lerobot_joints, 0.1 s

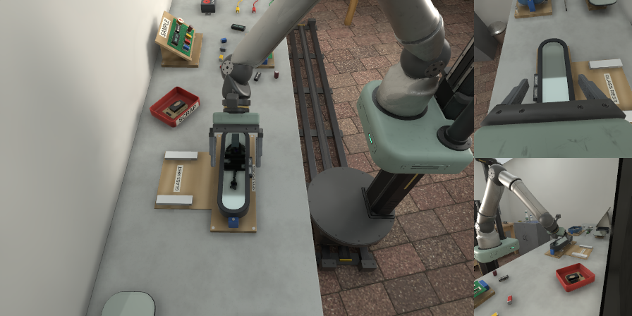R joints -9 36 4 104 65 50 54, 542 274 80, 0 74 -67, 100 1 0, 100. Torso joints 505. Camera 533 724 709, 1 -59 -81, -100 -2 0
{"j1.pos": -8.8, "j2.pos": 36.1, "j3.pos": 4.3, "j4.pos": 104.0, "j5.pos": 64.6, "j6.pos": 50.4, "j7.pos": 53.5, "grip.pos": 91, "t1.pos": 505.3}

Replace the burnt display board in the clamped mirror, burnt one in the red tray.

{"j1.pos": -8.4, "j2.pos": 33.1, "j3.pos": 3.5, "j4.pos": 104.0, "j5.pos": 62.5, "j6.pos": 52.8, "j7.pos": 56.4, "grip.pos": 91, "t1.pos": 505.3}
